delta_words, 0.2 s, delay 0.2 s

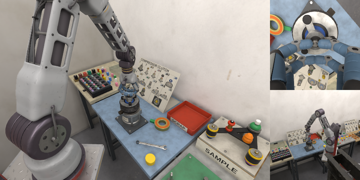R -60 501 695, 0 100 0, -98 0 20, 9, tips 19 -11 131, 18 13 131, -18 5 129, -18 -5 129. Base. Camera 709, -3 56 83, 100 6 0

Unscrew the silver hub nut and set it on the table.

R left 15 down 1 near 3 ccw 51 close 1t500499500i500500500m500500500r500500500 B500500500
